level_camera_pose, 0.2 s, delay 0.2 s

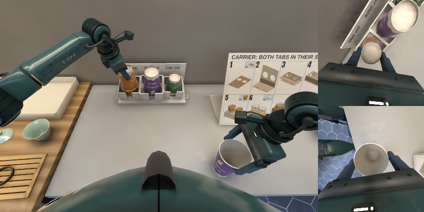R 222 424 186, -32 95 0, 0 1 100, 94. L -142 371 518, 18 92 36, 43 26 -87, 54. Base. Head 0 49. Camera 553, 0 75 66, 100 0 0
R556606297468595500500501600094 L465593379518592536543526413054 B500500500 E500500

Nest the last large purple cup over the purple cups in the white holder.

R556606297469595500501501600090 L464599382518592536542526413055
